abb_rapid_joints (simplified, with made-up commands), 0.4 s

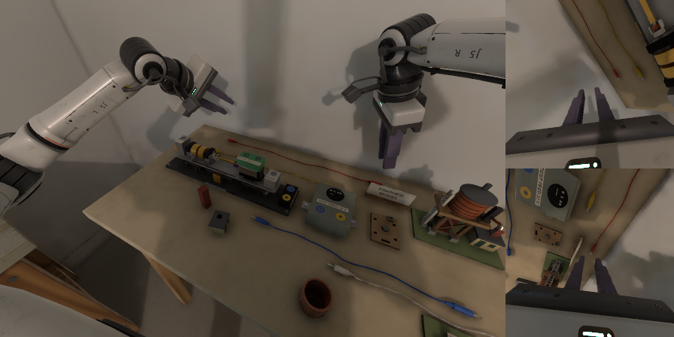R joints 114 2 -126 47 -67 89 -64, 619 -148 106, 11 -29 -95, 98 19 5, 26. L joints 63 56 -43 101 -120 67 -89, 650 299 162, 77 -18 -61, -46 49 -74, 25. Torso joints 285. Base. Camera 149 29 412, 70 26 -66, 35 -94 0
T_ROB_R: MoveAbsJ [113.6,1.8,-125.6,47.3,-66.6,88.5,-64.1], v10, fine, tool0;
T_ROB_R: g_MoveTo 25.8;
T_ROB_L: MoveAbsJ [63.0,56.2,-42.5,101.1,-120.4,67.2,-89.3], v10, fine, tool0;
T_ROB_L: g_MoveTo 25.0;
Set_torso [285.5];
Set_base [0.0,0.0,0.0];

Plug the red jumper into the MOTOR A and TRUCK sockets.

T_ROB_R: MoveAbsJ [109.8,-0.8,-126.8,40.4,-67.1,89.2,-63.4], v80, fine, tool0;
T_ROB_L: MoveAbsJ [70.2,44.9,-50.9,88.3,-128.0,80.9,-86.6], v200, fine, tool0;
